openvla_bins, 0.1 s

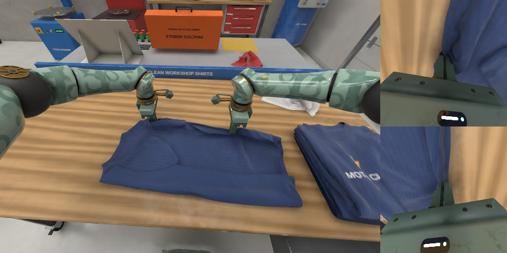R 171 12 612, 0 67 74, 5 -74 67, 5. L -161 -31 676, 1 59 81, -2 81 -59, 4. Base. Head 3 49. Camera 1332, 0 -66 -75

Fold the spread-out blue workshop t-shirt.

128 128 128 128 128 128 0 128 128 128 128 127 127 0 128 128 128 128 128
